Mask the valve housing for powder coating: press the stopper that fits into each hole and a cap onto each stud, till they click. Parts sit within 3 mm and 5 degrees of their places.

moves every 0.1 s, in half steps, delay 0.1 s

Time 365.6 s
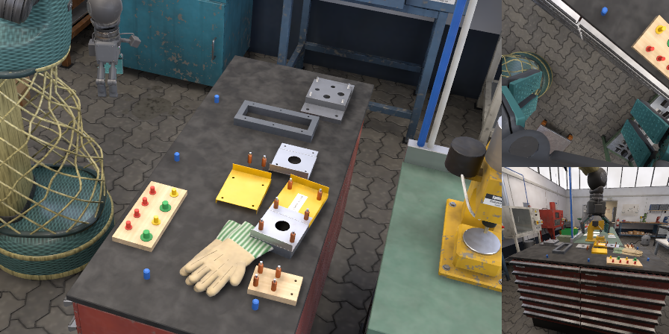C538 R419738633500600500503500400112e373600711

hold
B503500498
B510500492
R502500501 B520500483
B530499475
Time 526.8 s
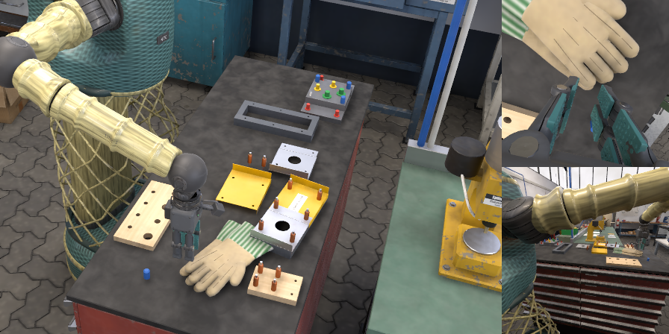C538 R473780520500600500474500403030e366689574

B500500471
hold
R513496505
R513494509
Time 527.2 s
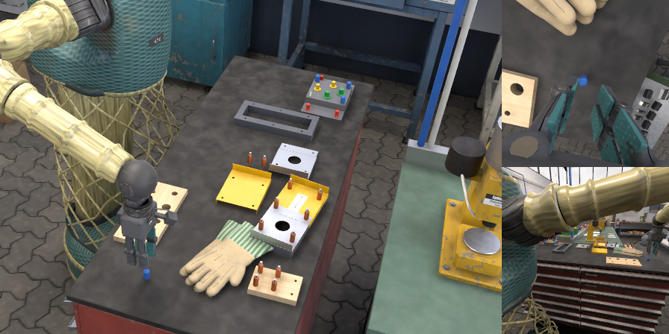C538 R455780515501600501468501405030e357688576

hold
hold
hold
hold
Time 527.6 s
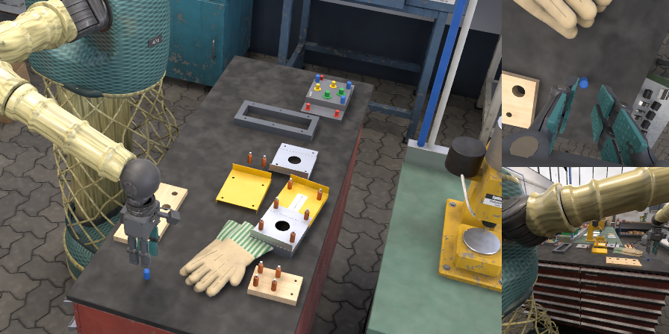C538 R456779516500600500468500405030e357687576

hold
hold
hold
R496538495
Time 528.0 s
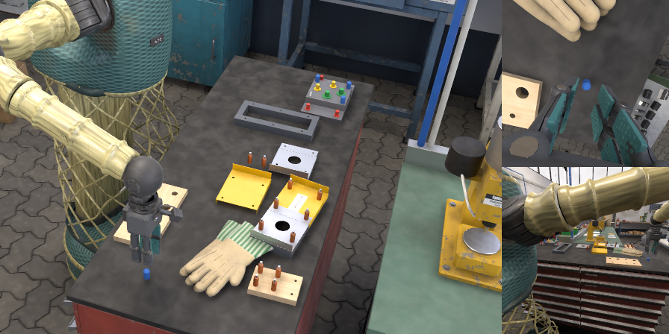C538 R457779517500600500468500405030e357688576

R496568491
R498568492
R501542498500498500500
R502526505
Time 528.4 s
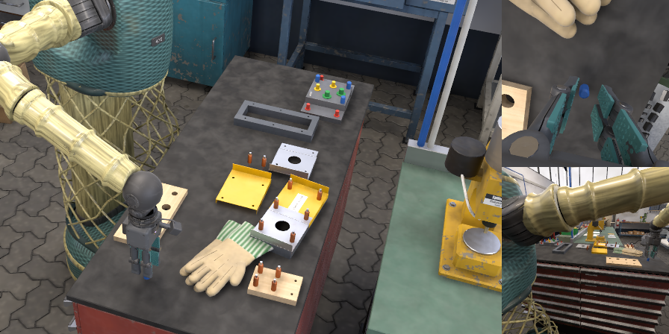C538 R456790515500600501468501405030e360691575

R502520508e499514497
R504512509498500499500
R505504507
hold
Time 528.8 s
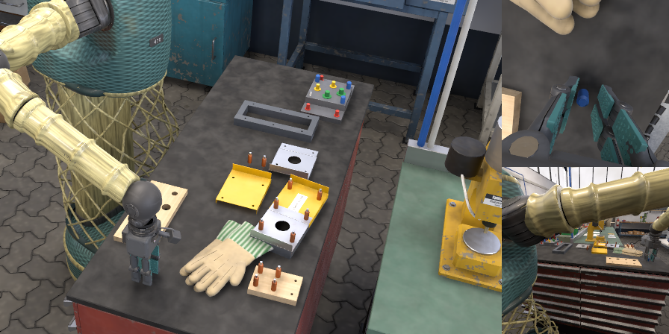C538 R456795515500600501469501405030e360693574

hold
hold
hold
R496504495
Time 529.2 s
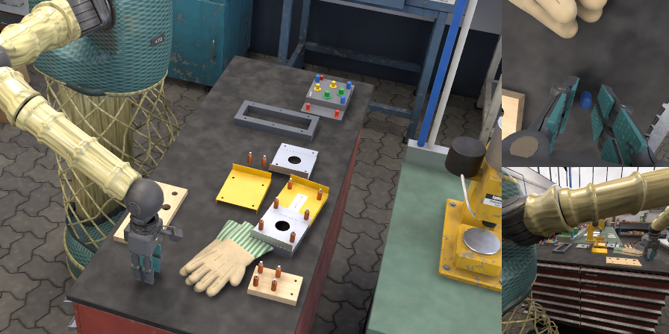C538 R457794516500600500469500405030e361693574

R492506494
hold
hold
R503496504
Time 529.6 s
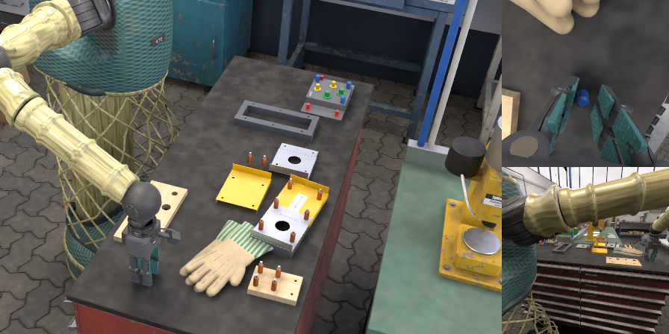C538 R456796515501600501469501405030e360693574

hold
R503490504
R503464504
R501446503
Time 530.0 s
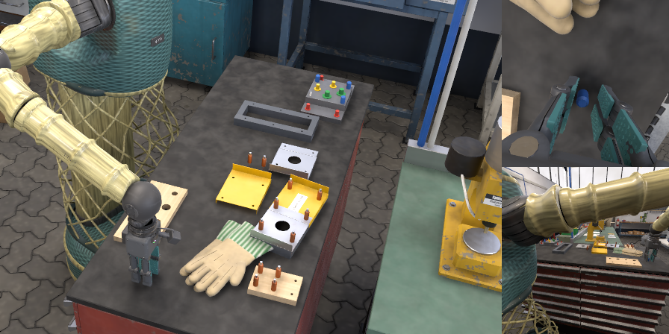C538 R456795515500600500469500405030e360693574

R499460502
hold
hold
hold
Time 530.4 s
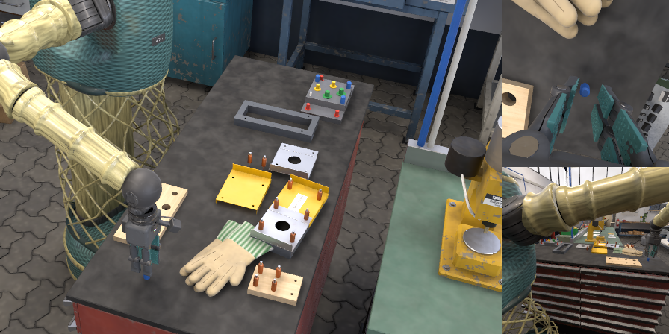C538 R456787515501600500469500405030e359691575

hold
hold
R503494506
R505494507
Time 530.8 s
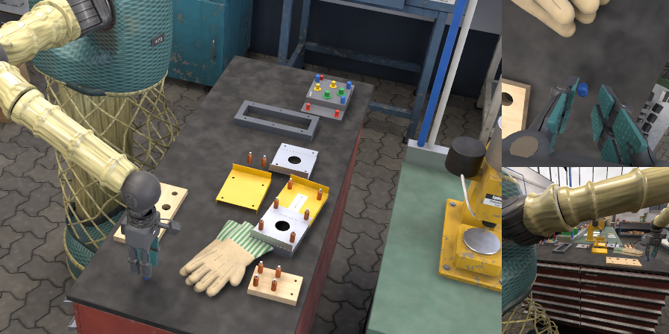C538 R456788515501600500469501405030e359690575

R503494506
hold
hold
hold
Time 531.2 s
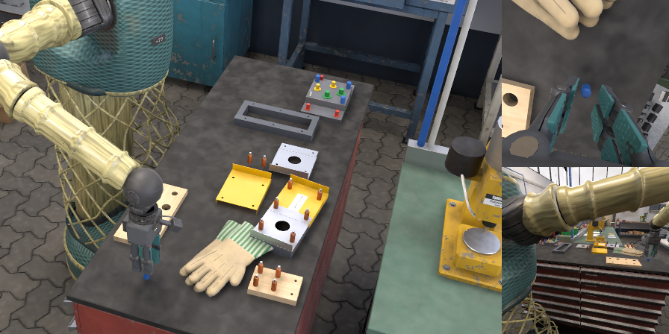C538 R457787516500600500469500405030e359690575

hold
R501512503
R501526503
R501534503e505516496
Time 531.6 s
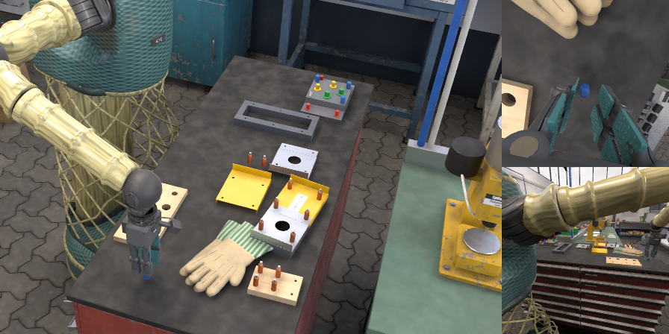C538 R456788516500600500469500405030e359690575

R502530501e505516496
R500518500
hold
hold
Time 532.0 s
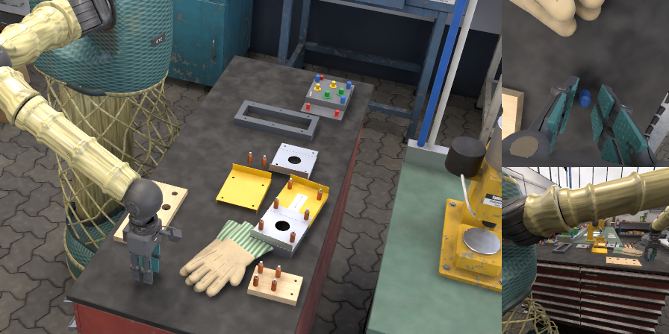C538 R456795516500600500469501405030e360693574

hold
hold
hold
R498502499
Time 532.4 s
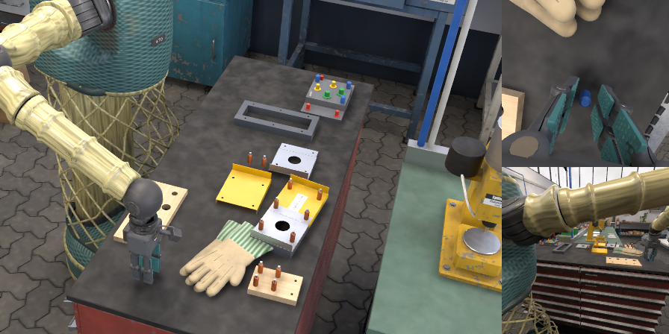C538 R457794516500600500469500405030e360693574

hold
hold
hold
R501498503500500500470
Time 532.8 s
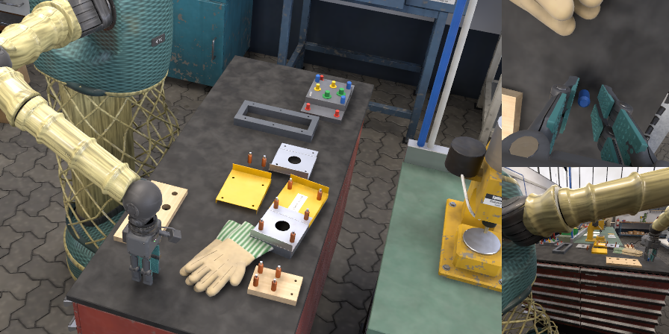C538 R456795516500600500469500405030e360693574

hold
hold
hold
R501486503
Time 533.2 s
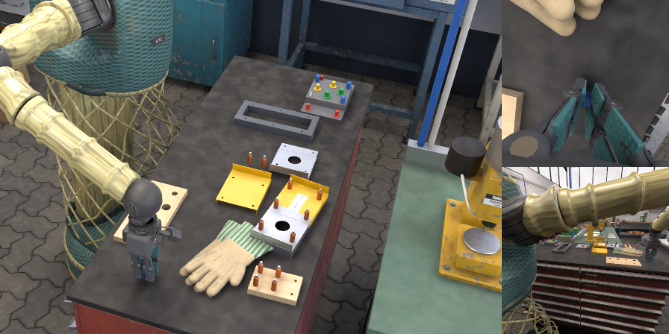C538 R456795516500600501469501405010e360693574

R503458504
R509432516
R521422541e486474509
R536428564e491474509
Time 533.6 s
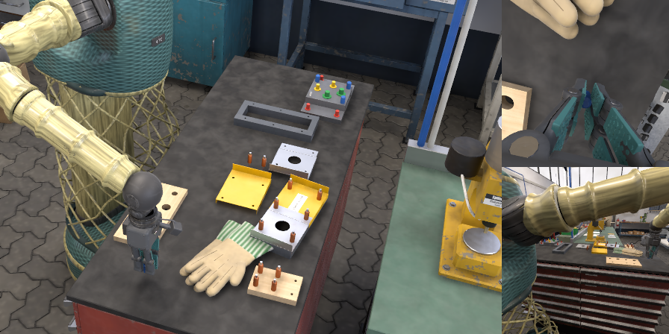C538 R458785518501600500469500405010e357689576

R547448582e503474506
R553468592
R554484594
R553494596e526478502
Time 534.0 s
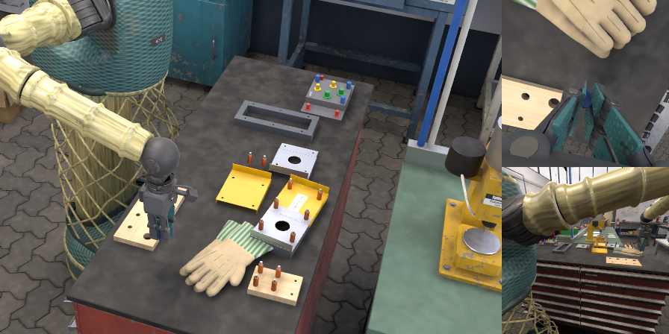C538 R467775536500600500469500405010e360682577

R553498596e531482501
R553500596e536480501
R555498597e542478502
R555500597e544478503
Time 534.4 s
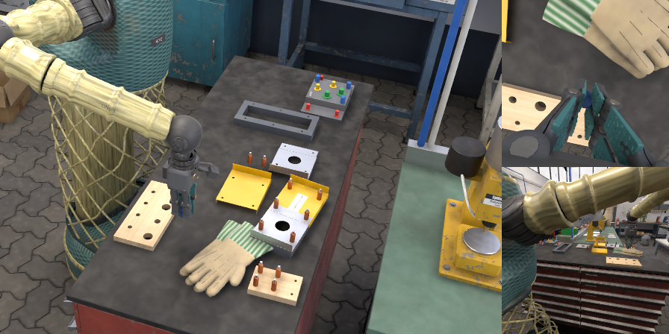C538 R479775556500600500469500405010e367678578

R555500597e550476504
R553498596e558476506
R553498596e557476508
R553498596e561476510
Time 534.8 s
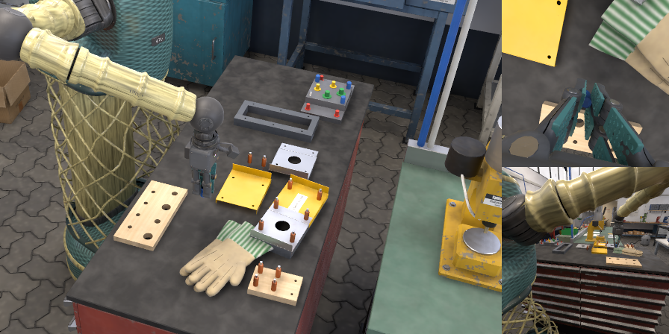C538 R489775575500600500469500405010e376673579

R556498595e567476511
R556498595e569476514
R554500594500500500500e571478515
R553500596e572480518
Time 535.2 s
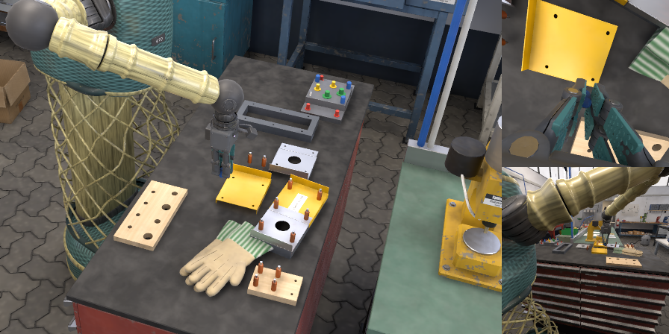C538 R502775598500600500469500405010e395667582

R553498596e575478522
R553498596501500498500e575480524
R554498594e578482528
R552500593e579484531
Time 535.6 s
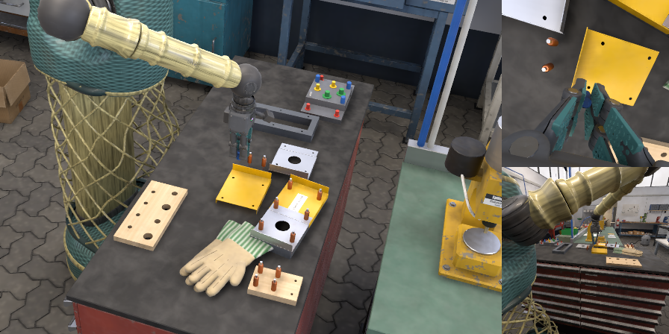C538 R513774619500600500469500405010e412662588

R554498594e581486534
R555498597e582488537
R553498596e580490541
R553500596e580492545
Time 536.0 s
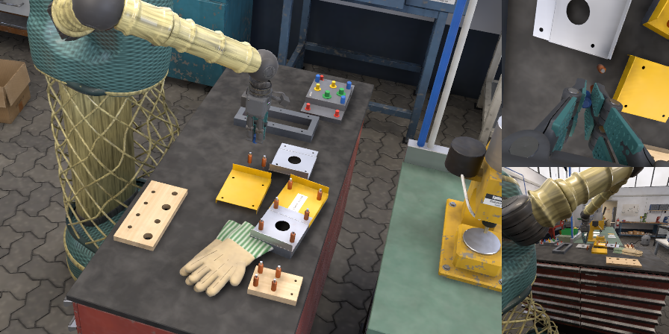C538 R523774637500600500469500405010e426659594

R554500594e579494547
R554500594e578494549
R554498594e577496552
R553498596498500499500e575498556
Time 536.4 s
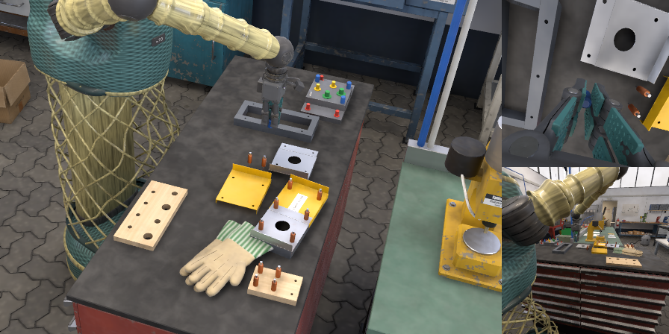C538 R536774660500600501469500405010e448657607

R553498596e574502557
R551500595e570502560
R554500594501500498500e567504561
R554500594e565508564
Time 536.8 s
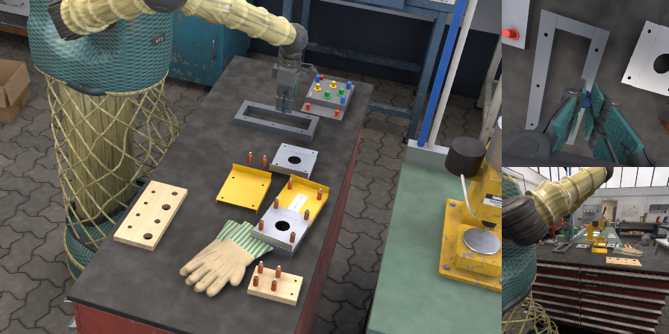C538 R546774679499600500469499405010e460658617

R553498596e563510565
R553500596e561512569
R553500596e560514570
R550504590e555516568
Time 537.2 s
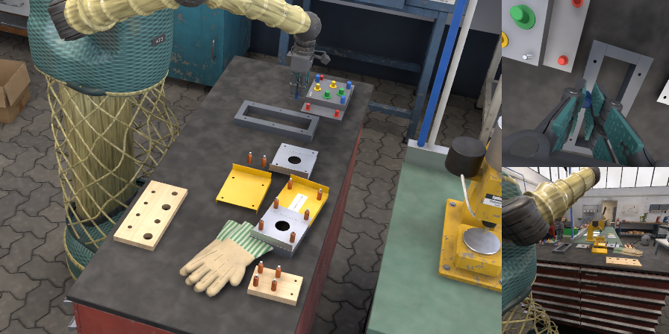C538 R557774699500600500468500405010e475660632

R544506580e547516561
R532510563e537516549
R521512541e524514531
R512510520
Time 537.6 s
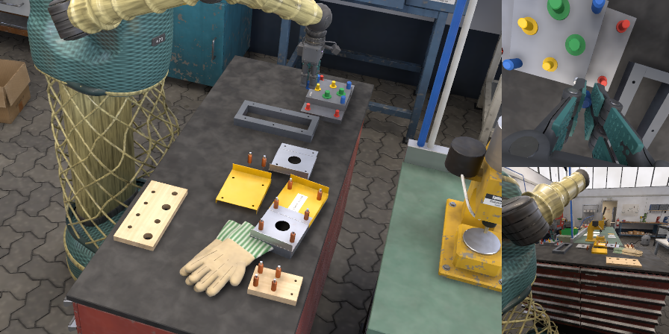C538 R567776718500600500468500405010e486664647

R505506507
hold
hold
hold
hold
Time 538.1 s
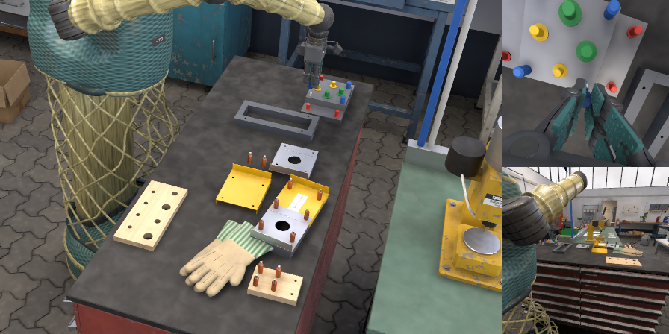C538 R568777720500600500469500405010e487665648

hold
R499500497
hold
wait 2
R500506500
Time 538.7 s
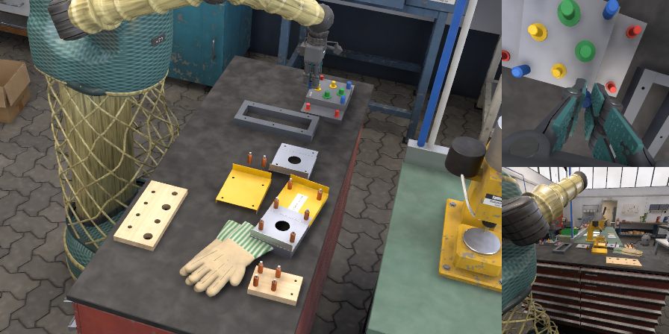C538 R568777719500600500469500405010e487665648

R500512500
R501512498
R500510500
R498512499
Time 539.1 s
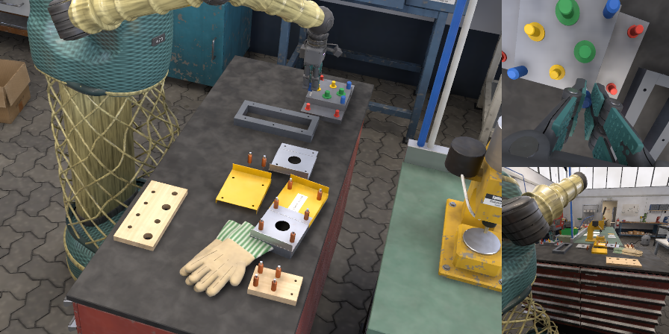C538 R569779719500600500468500405010e488666648

R497518501
R500526500
R500536500
R500538500e510524498
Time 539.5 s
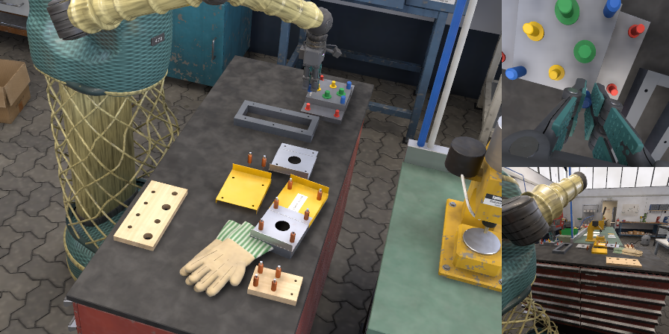C538 R568780719501600500468501405010e488666648

hold
hold
hold
R502520501
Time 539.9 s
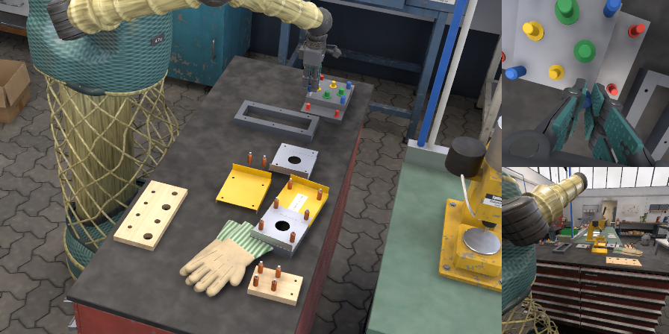C538 R568780719501600500468501405010e488667648

R502506501
R504504502
hold
R499504502
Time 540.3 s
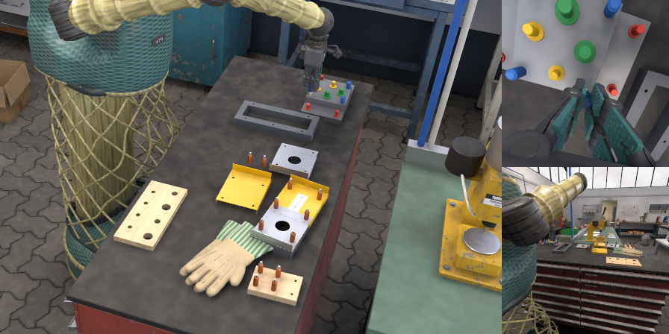C538 R569780719500600500468500405010e488667649

R496504503
R495506502
R496506500
R497506496
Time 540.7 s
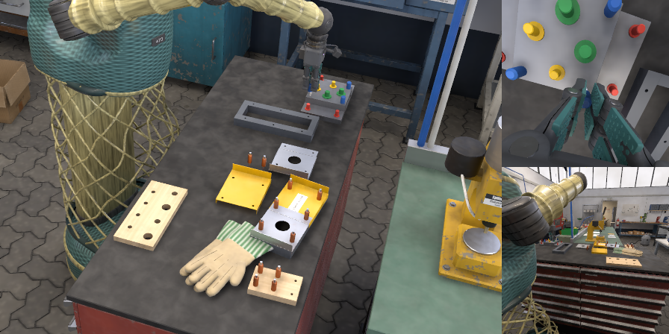C538 R568780719501600500468500405010e488666648

R502508496
R501510498
R502514501
R502524501
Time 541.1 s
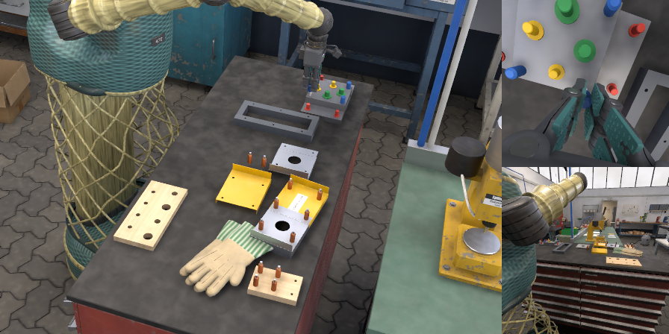C538 R568780719500600500468500405010e488666648

R502536501e510520498
R502538501
hold
hold
